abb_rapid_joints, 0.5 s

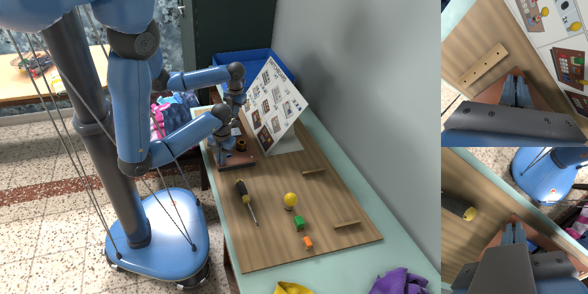R joints -22 -18 120 0 -102 154, 303 -125 865, 0 0 -100, -74 67 0, 8. L joints -12 1 102 0 -103 -127, 431 139 865, 0 0 -100, 66 -76 0, 8. Torso joints 753. Base. Camera 111 -872 1681, 18 70 -69, 97 -24 0
T_ROB_R: MoveAbsJ [-22.2,-18.1,119.7,-0.1,-101.6,154.3], vmax, fine, tool0;
T_ROB_R: g_MoveTo 7.5;
T_ROB_L: MoveAbsJ [-12.5,0.7,101.9,-0.2,-102.6,-126.6], vmax, fine, tool0;
T_ROB_L: g_MoveTo 7.5;
Set_torso [753.2];
Set_base [0.0,0.0,0.0];

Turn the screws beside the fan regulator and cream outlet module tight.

T_ROB_R: MoveAbsJ [-22.2,-18.2,119.6,-0.1,-101.5,158.6], vmax, fine, tool0;
T_ROB_R: g_MoveTo 12.5;
T_ROB_L: MoveAbsJ [-12.5,0.7,101.9,-0.2,-102.6,-126.5], vmax, fine, tool0;
T_ROB_L: g_MoveTo 12.5;
